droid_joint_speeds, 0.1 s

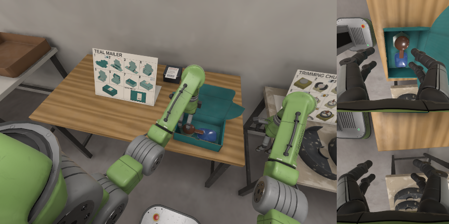R joints 10 2 60 49 56 -142 44, 546 -277 941, 0 1 -100, 100 4 0, 89, tips 19 -53 146, 18 53 146, -18 52 146, -18 -53 147. L joints -15 7 53 56 70 -158 -99, 536 68 966, -1 -1 -100, 100 -5 -1, 80, tips 18 48 147, 18 -48 146, -18 -48 147, -18 48 147. Torso joints 751. Base. Camera 103 19 1589, 57 19 -80, 31 -95 0

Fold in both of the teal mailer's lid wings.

[-0.09, 0.38, -0.27, -0.03, 0.24, -0.18, -1.48, 0.46, 0.000, 0.016, 0.000, 0.000, -0.029, 0.000, 0.000, -0.029, 0.000, 0.000, 0.028, 0.000, 0.61, 0.83, -0.20, -0.64, 0.35, 0.05, -0.31, 0.54, 0.000, -0.022, 0.000, 0.000, 0.027, 0.000, 0.000, 0.025, 0.000, 0.000, -0.026, 0.000, -0.003, 0.000, -0.003, -0.01]
